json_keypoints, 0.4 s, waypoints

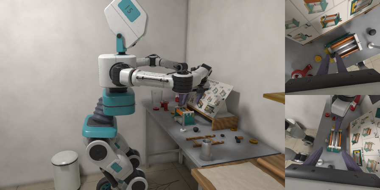R 488 -62 174, -5 55 -83, 99 10 0, 82. L 486 111 113, 0 0 -100, -23 -97 0, 26. Base. Camera 0 -1262 536, 15 96 -24, 99 -15 -1
{"right": {"points": [494.5, -128.5, 273.7, 437.0, -67.3, 173.8, 538.7, -57.1, 173.9]}, "left": {"points": [486.6, 111.3, 232.9, 481.2, 88.9, 112.9, 491.7, 133.8, 112.9]}, "base": [0.0, 0.0, 0.000]}

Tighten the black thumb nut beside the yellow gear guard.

{"right": {"points": [494.0, -128.1, 273.9, 436.3, -66.7, 174.3, 538.1, -57.4, 173.5]}, "left": {"points": [486.2, 111.6, 233.0, 500.5, 93.4, 113.0, 471.7, 129.5, 113.0]}}
